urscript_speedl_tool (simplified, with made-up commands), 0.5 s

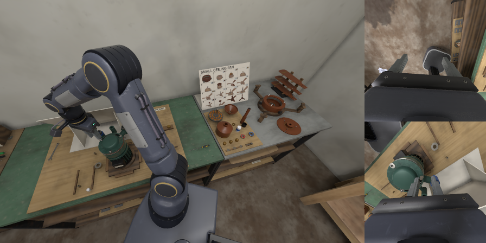R -410 537 340, 0 100 0, -96 0 27, 30. L -544 468 -355, 1 100 1, -3 -1 100, 92. Base. Head -76 52. Camera 792, 0 78 62, 100 0 0

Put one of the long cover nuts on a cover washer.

right: speedl(in_tool([-0.002, 0.004, 0.023, 0.00, 0.00, -0.01]), a=5)
right: rq_move(184)
left: speedl(in_tool([-0.001, 0.000, 0.000, 0.00, 0.00, 0.00]), a=5)
left: rq_move(41)
set_base([0.000, 0.000, 0.000])
set_head([0.00, 0.00])
